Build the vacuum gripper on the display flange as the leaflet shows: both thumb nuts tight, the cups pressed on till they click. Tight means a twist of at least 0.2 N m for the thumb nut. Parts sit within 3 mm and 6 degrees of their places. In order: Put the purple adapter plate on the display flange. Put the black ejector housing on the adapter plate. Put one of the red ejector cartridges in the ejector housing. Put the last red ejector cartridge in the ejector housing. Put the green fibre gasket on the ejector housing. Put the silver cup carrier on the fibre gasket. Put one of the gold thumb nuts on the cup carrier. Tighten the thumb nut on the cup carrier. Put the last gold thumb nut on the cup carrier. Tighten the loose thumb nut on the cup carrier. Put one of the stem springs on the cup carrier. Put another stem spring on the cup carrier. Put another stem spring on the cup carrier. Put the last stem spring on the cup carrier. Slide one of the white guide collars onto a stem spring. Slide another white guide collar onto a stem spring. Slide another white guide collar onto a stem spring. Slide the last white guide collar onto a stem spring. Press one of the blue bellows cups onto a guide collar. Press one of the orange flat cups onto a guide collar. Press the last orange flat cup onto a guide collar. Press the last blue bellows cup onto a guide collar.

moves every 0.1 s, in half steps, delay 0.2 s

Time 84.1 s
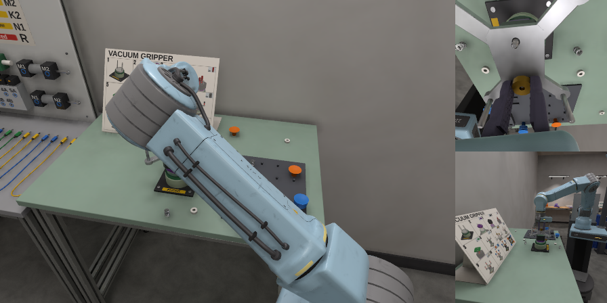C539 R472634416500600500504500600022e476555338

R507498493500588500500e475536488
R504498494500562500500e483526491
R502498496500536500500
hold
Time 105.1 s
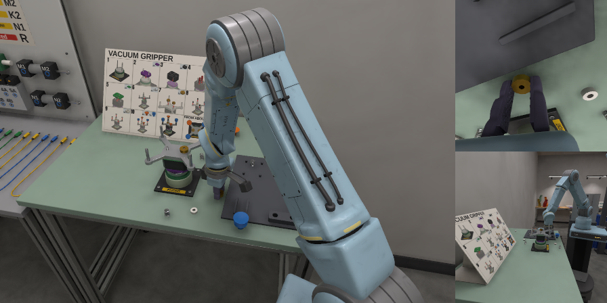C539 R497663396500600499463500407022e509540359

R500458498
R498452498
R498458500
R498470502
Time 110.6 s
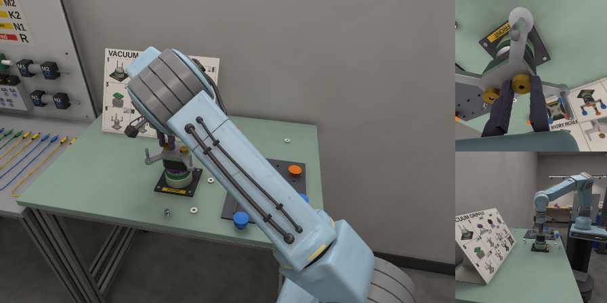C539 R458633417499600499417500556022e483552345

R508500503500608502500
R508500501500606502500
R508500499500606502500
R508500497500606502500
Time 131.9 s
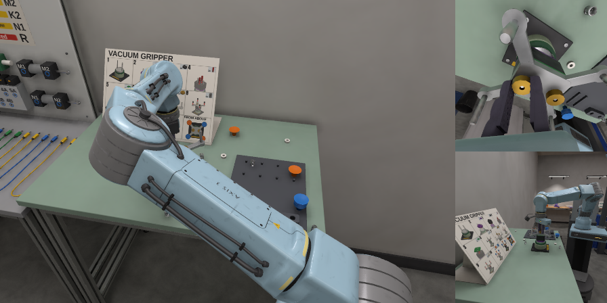C539 R463634417501600500585499552022e468569336

R504498502500496500509
R504498504500476500500e504494506
R498502506500450500500
R493502509500422500500
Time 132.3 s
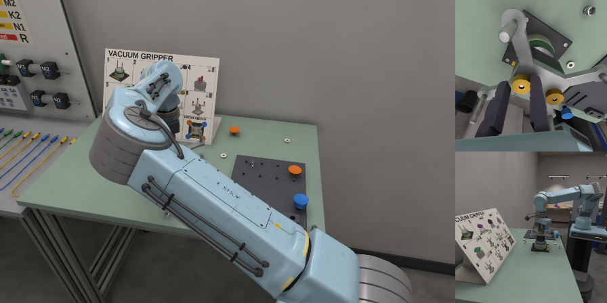C539 R463633417500600500585499553031e468569336

R491500509500400500500
R489500507500388500500
R486500503500386498500
R486500501500388498500
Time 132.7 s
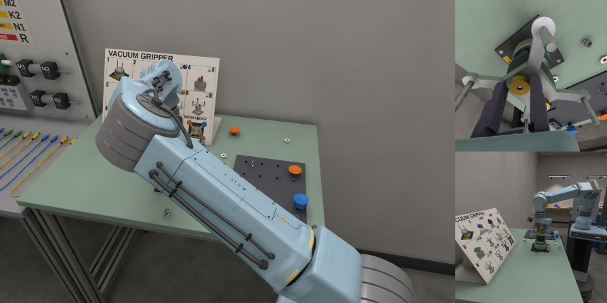C539 R462634418500600500545500589031e472564339

R486498499500390500500e525474512
R488498495500388500500e523476510
R489500491500388500500
R491500489500388500500
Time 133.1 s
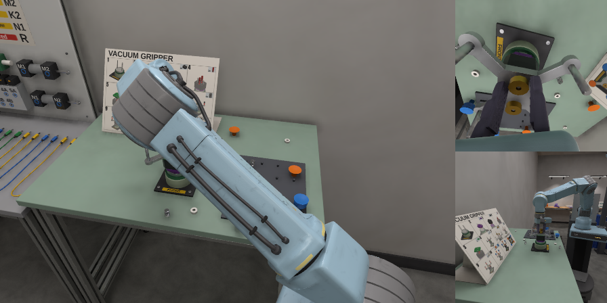C539 R459634419499600500462499593031e478557343

R493500487500388500500
R495500486502388500500
R499500486502388500500
R503500486500390498500
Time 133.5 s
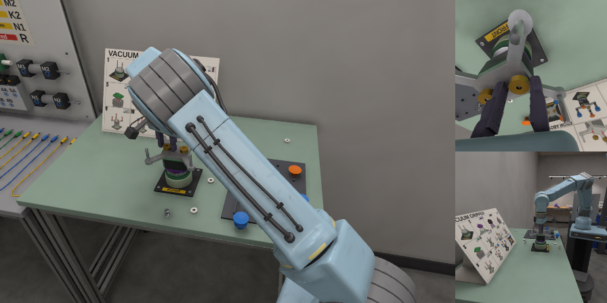C539 R457634416498600499406499533031e484551346

R505500486500390498500
R507500487500388500500
R509500489500388500500
R513500493502388500500
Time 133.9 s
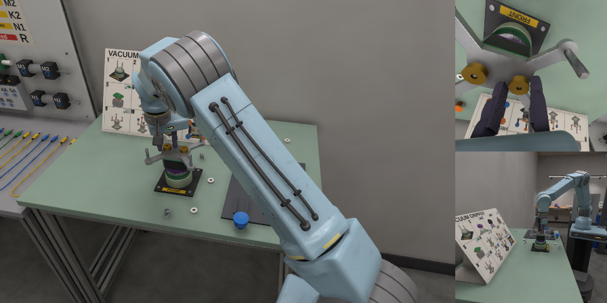C539 R457634413499600499413499452031e491546349

R514500495502388500500
R516500497500390498500e529490516
R514500501500388498500
R514500503500388500500
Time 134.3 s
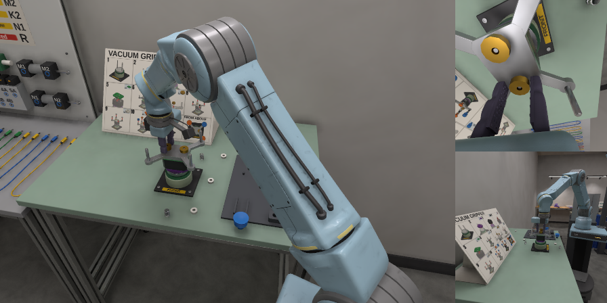C539 R459633411499600499478499402031e499542353

R515500507500388500500
R513502509500388500500
R509502511500390500500
R507500509500412500500
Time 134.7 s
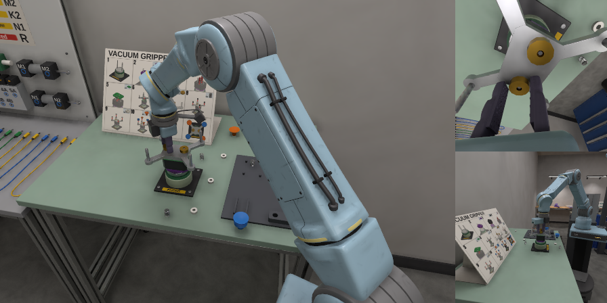C539 R462633412500600499558499419031e506541357

R503500508500436500481
R496500504500466500500
R494500502
hold
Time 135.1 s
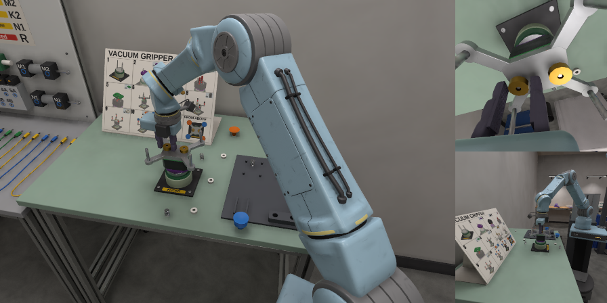C539 R464633414500600499596499473028e512542362

R500500500
hold
hold
R500500498500524500500
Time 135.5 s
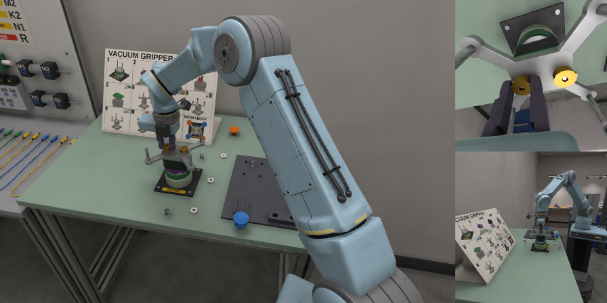C539 R463633414500600500597500478022e512542363

R500500494500552500500
R497500492498580500500
R495500492498600500500
R491500493500610500500
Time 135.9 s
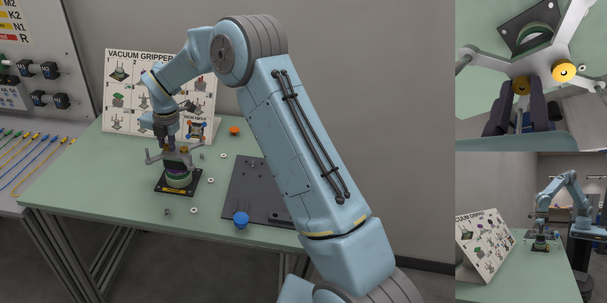C539 R463633414500600499588499453022e510542361

R492500495500612500500e462500471
R490500497500610500500
R490500499500610500500
R488498501500612500500
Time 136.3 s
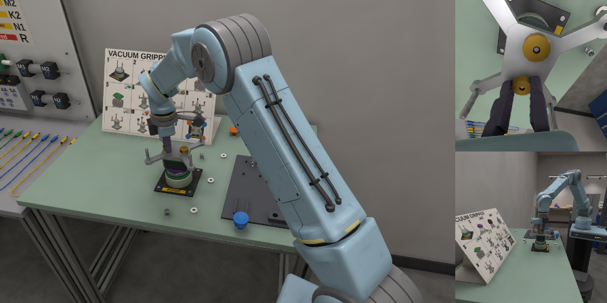C539 R461634412500600498535499406022e504541356

R488498505500610500500
R491498507500610500500
R491498509500610500500
R493498511500612502500
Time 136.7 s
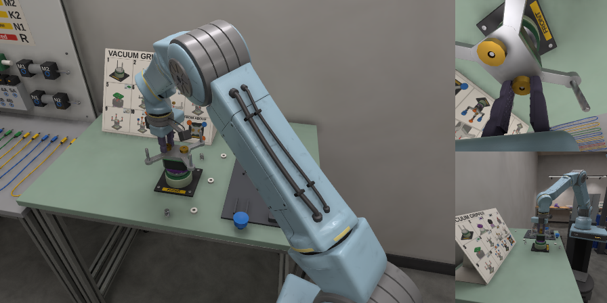C539 R459634412499600499445499416022e496543351

R495498510500612502500
R497498512500610502500
R499498512500610502500e464526483
R503498512500610502500
